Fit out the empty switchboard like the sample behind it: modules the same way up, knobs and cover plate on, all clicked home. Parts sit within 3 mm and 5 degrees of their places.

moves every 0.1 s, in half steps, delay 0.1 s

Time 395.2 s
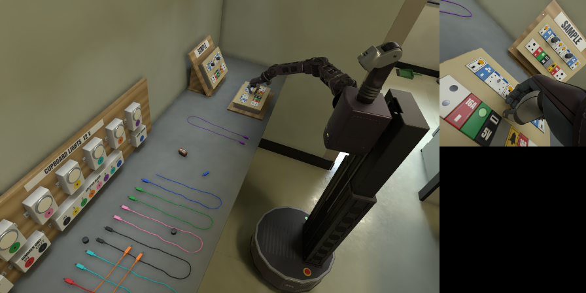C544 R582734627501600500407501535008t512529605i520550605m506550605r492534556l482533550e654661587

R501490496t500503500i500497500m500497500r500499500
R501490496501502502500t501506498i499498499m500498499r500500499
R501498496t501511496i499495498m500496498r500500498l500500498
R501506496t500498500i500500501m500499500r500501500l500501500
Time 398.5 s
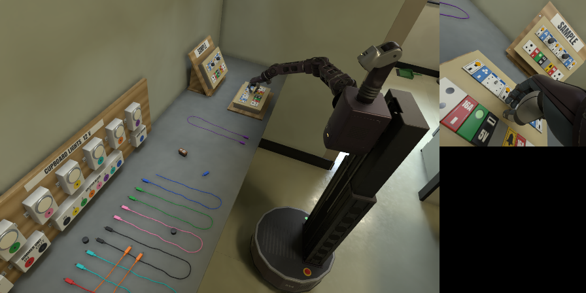C544 R582732628499600500407499537014t513526605i520552605m505553605r492534556l482533550e655660587

R499454496m500509500
R501464496
R501480496499500498500
hold
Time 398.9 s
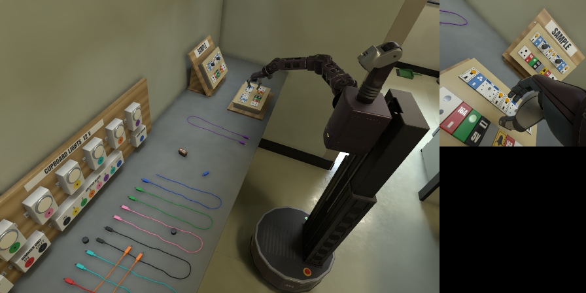C544 R582723628500600500407500537037t513515605i520565605m505565605r492534556l482533550e657657588

R499498498
hold
hold
B500502502
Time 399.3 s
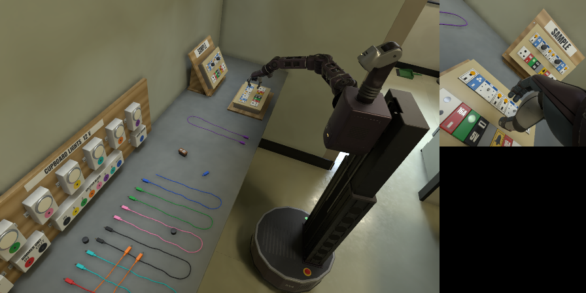C544 R581723628501600500407501537037t513514605i520565605m505565605r492534556l482533550e657657588

B502507509
B504514520
B505522531
B507529541
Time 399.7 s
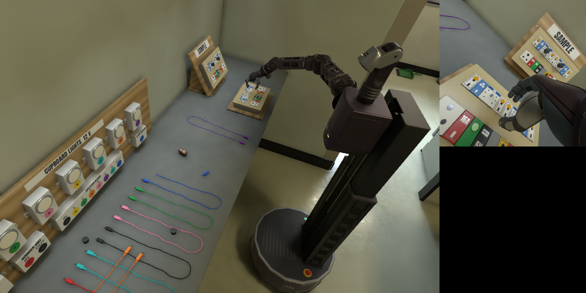C544 R574723621501600499406501533037t513514605i520565605m505565605r492534556l482533550e648657582

B508536549
B509542557
B510546564
B511550570
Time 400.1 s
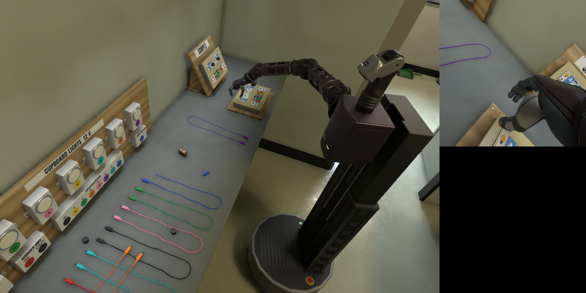C544 R544723589501600500402501518037t513514605i520565605m505565605r492534556l482533550e623657561

B511554575
B511557579
B511557580
B511559581
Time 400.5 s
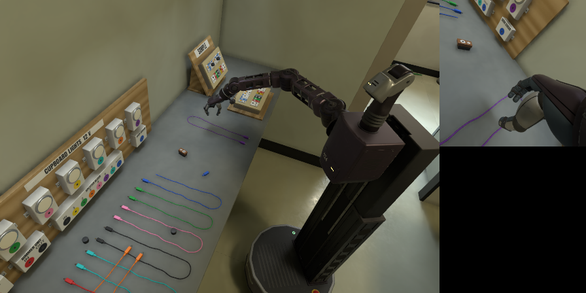C544 R508723529501600500400501492037t513514605i520565605m505565605r492534556l482533550e593657526

B511558580
B511556578
B511553574
B510549568
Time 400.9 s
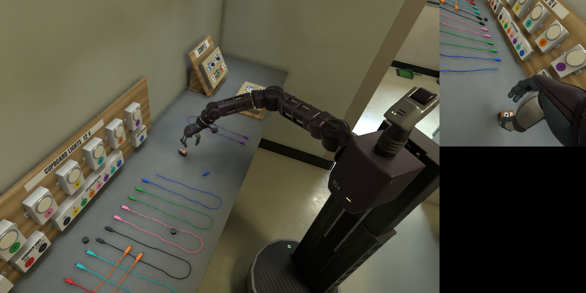C544 R490723474501600500404501472037t513514605i520565605m505565605r492534556l482533550e573657484

B509545562
B508539555
B508532546
B507526537
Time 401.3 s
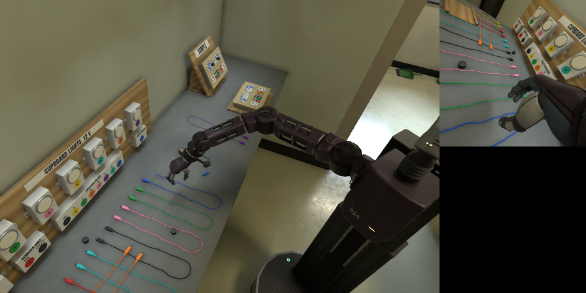C544 R485723425501600501411501455037t513514605i520565605m505565605r492534556l482533550e565658452

B505520527
B503512516
B501504506
hold
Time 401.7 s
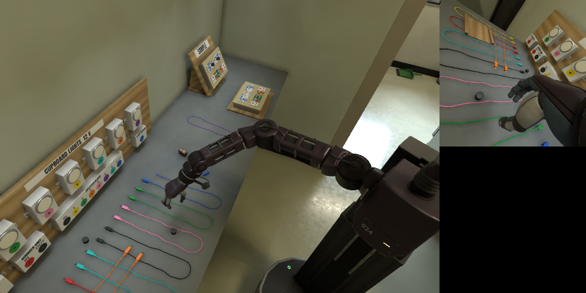C544 R485723406501600501414501449037t513514605i520565605m505565605r492534556l482533550e563658441

hold
hold
hold
R504502476500494500500
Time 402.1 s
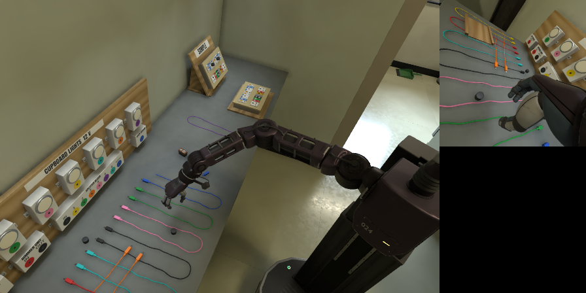C544 R485723407501600500414501449037t513514605i520565605m505565605r492534556l482533550e563657442

R502510457500488500500
R501522434500482502500
R501532426500480502500
R501546443500484502500
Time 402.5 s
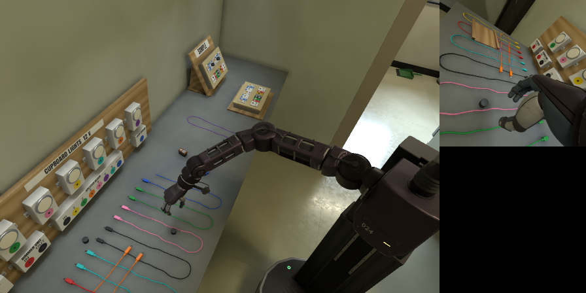C544 R485726397500600500419500441037t513514605i520565605m505565605r492534556l482533550e560661436

R503556472
R504552491500498500500
R502536499
R502516500
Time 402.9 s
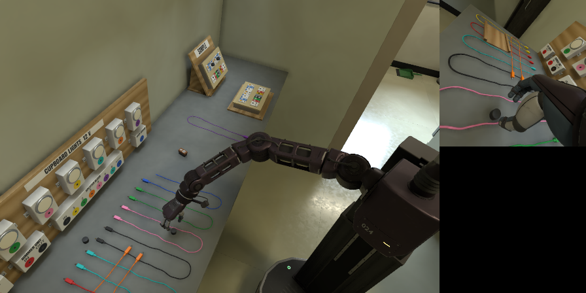C544 R485737392500600500422500437037t513514605i520565605m505565605r492534556l482533550e558667431

hold
hold
hold
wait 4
R502508499
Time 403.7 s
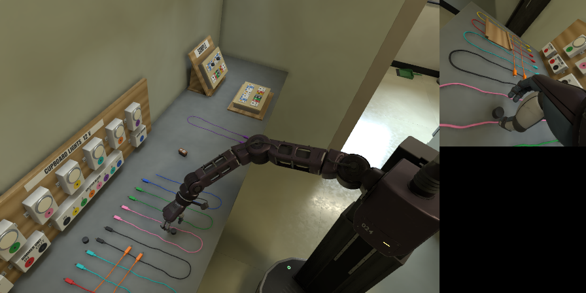C544 R485738392500600500422500437037t513514605i520565605m505565605r492534556l482533550e558667431

R500518498
R500532500
R502540500
R502536499
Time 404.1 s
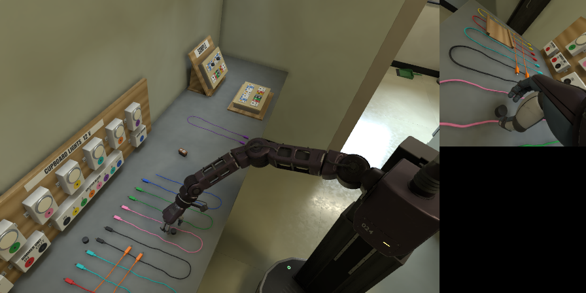C544 R485744392500600500422500437037t513514605i520565605m505565605r492534556l482533550e558671428

R502524499t500508500i500494500m500494500
R502512500502500500500t500514500i500488500m500488500
Ri500488500m500488500
R502500499t500504500i500495500m500496500
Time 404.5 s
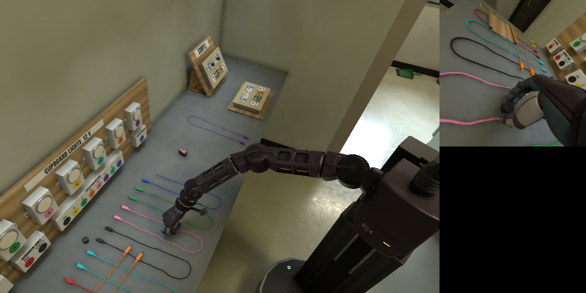C544 R485748392500600501422500437017t513525605i520555606m505554606r492534556l482533550e558674426

Rt500506498i499498499m500498499r500500499l500500499
Rt501511496i499496498m500497498r500500497l501500498
R504500499t501513496i499495498m500495498
Rt501511497l501500498
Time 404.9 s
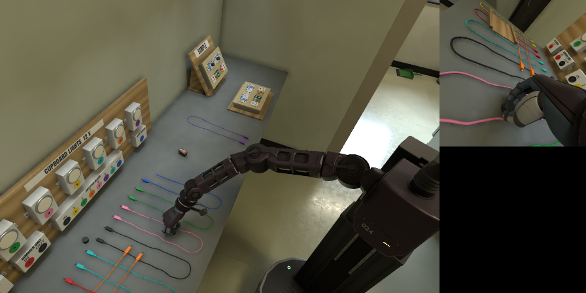C544 R485748392500600501422500437015t513527604i520555605m505555605r492534553l482533548e558674426

Ri499494499r500500498l501500498
R502498499r500500498
R502492499r500500498l500500498
R502482499
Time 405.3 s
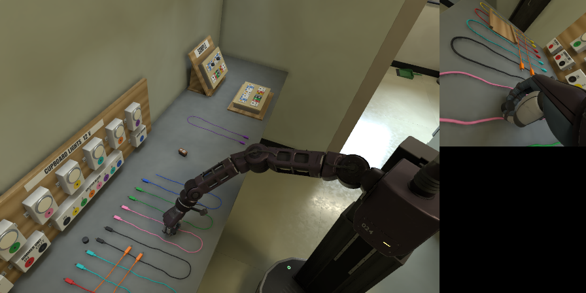C544 R485748392500600501422500437015t513527604i520555605m505554605r492534551l483533546e558673426

R502462499r500500498l500500498
R502440499
R502420500
R502410499r500501498l500501499
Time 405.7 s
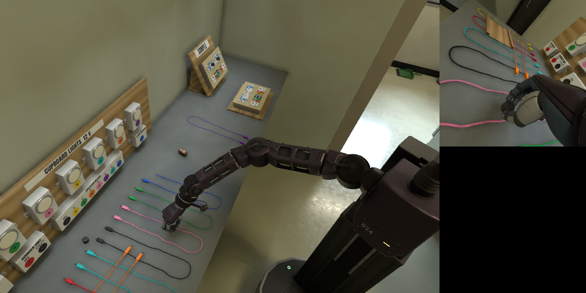C544 R485737392500600501422500437015t513527604i520555605m506554605r492533549l482533545e558667431

R502414499498500500500
R502436499e501468515
R502460500
R502482499
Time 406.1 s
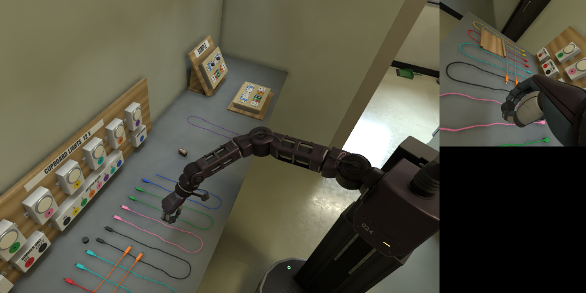C544 R485723392500600500422500437015t513527604i520555605m506554605r492534548l482534544e559660435

hold
Rr499501499l500501499
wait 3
B500498498
B500494492
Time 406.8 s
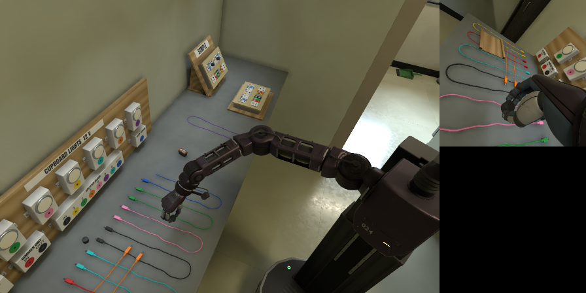C544 R485723392500600500422500437015t513527604i520555605m506554605r491535547l482535543e559660436

B500488482
B499482473
B498475464
B498470456
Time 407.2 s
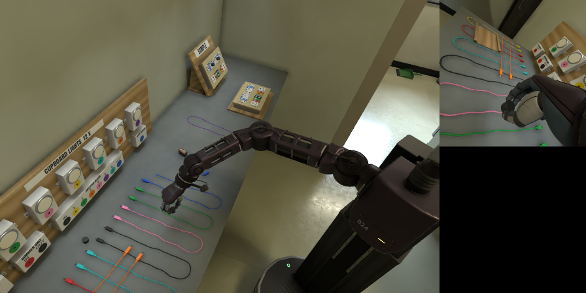C544 R482723408500600500419500442015t513527604i520555605m506554605r491535547l482535543e560660449

B498464448
B498460441
B497455435
B496453430
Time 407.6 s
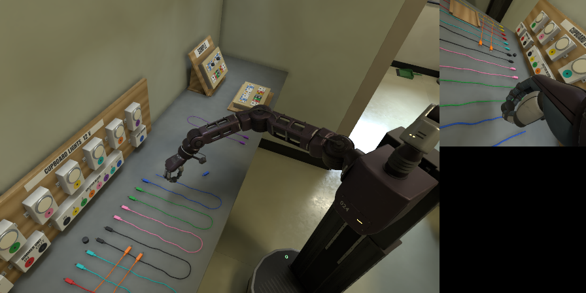C544 R481723450500600500410500456015t513527604i520555605m506554605r491535547l482535543e565660480

B495449426
B495447422
B495444418
B495445418
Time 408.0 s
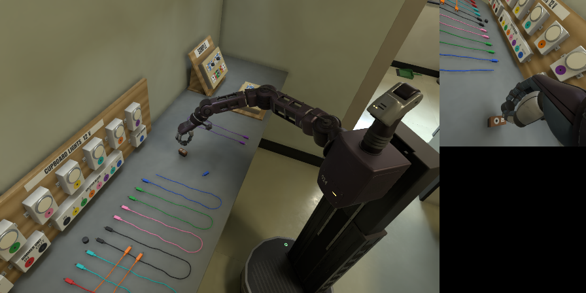C544 R493723516500600500402500480015t513527604i520555605m506554605r491535547l482535543e579660519

B495444417
B495445419
B495445420
B495448424
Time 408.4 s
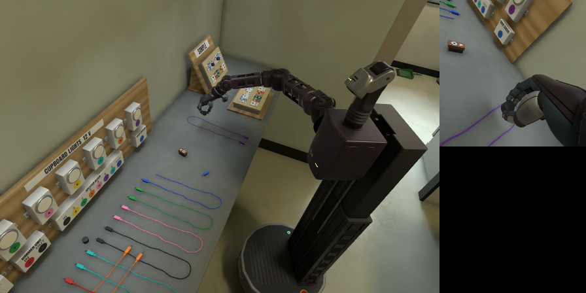C544 R516723567500600500400500502015t513527604i520555605m506554605r491535547l482535543e605660556

B496451428
B497455433
B497459439
B497463445
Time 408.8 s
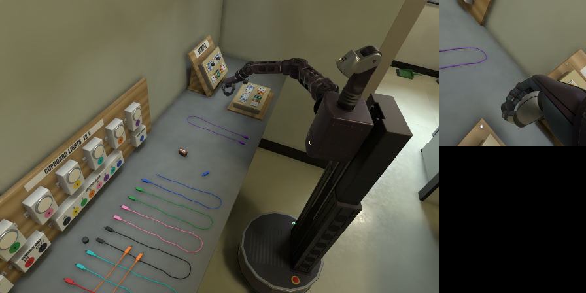C544 R549723611500600499403500523015t513527604i520555605m506554605r491535547l482535543e632660581

B498468453
B499474462
B499479470
B500486480
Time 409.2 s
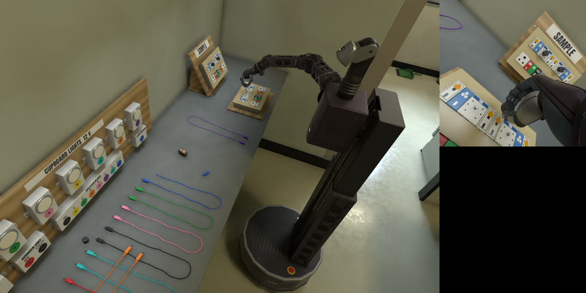C544 R574723635500600500407500536015t513527604i520555605m506554605r491535547l482535543e650660593

B500492488
hold
hold
hold
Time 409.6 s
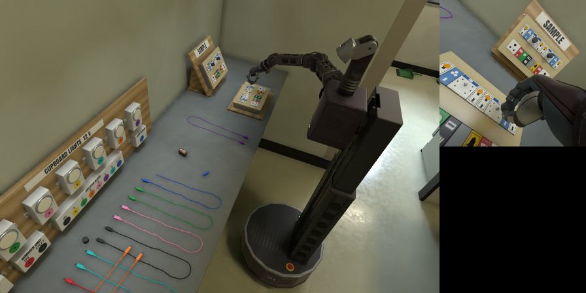C544 R580723640500600500408500538015t513527604i520555605m506554605r491535547l482535543e653660595

Ri499493498r500501500
hold
hold
hold
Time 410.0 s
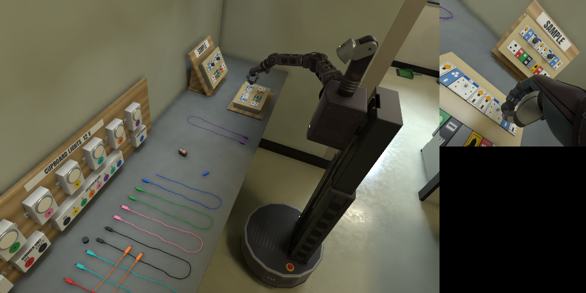C544 R580723640500600500408500538015t513526604i520555605m505554605r491536547l482535543e653660595

hold
R492502498500498500500
R485506501500496500500
R485518501500496500500
R490526500502496500500
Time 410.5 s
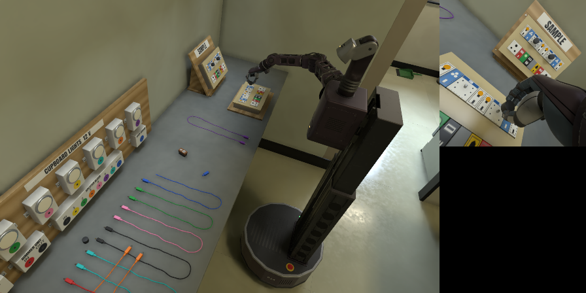C544 R577725640500600499407500536015t513526604i520555605m505554605r491536547l482535543e650661595

R496526499
R499520498
R500510498
hold
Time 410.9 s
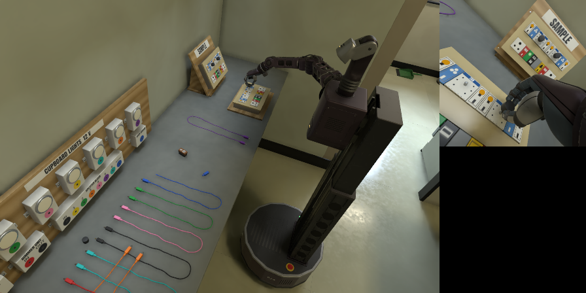C544 R577729641500600500407500535015t513526604i520555605m505554605r491536547l482535543e648664594

hold
hold
R501500496
R503502497500500498500
R503504497
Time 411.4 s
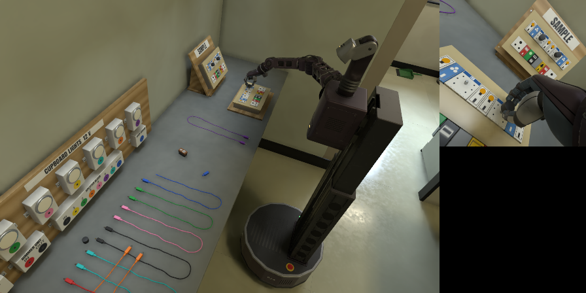C544 R577730641500600500407500535015t513526604i520555605m505554605r491536547l482535543e648664594

R502506499
R502510499
R500510498
R501508496
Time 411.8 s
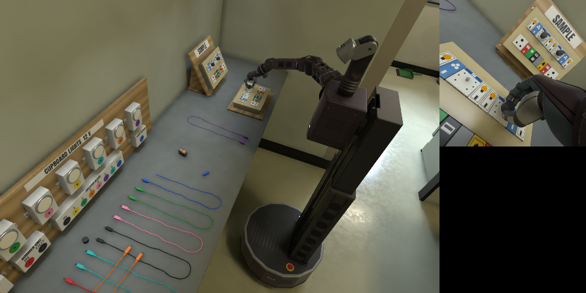C544 R578732641501600500406501535015t513526604i520555605m505554605r491536547l482535543e648665594

R501504496t502510497m499495498
hold
hold
hold
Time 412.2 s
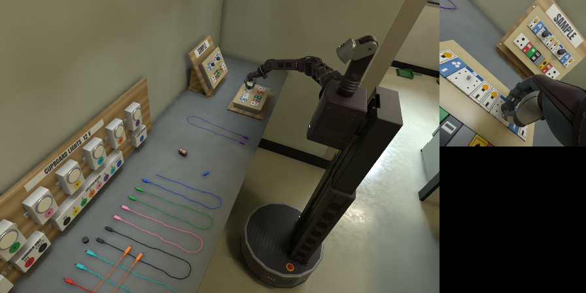C544 R578733641501600500407500535015t513526604i520555605m505554605r491536547l482535543e648665594

R499500498
Rt501507498i499495498m500497499
R500502498t500503500i500498500m500499500
Rt500499500i500501500m500501500
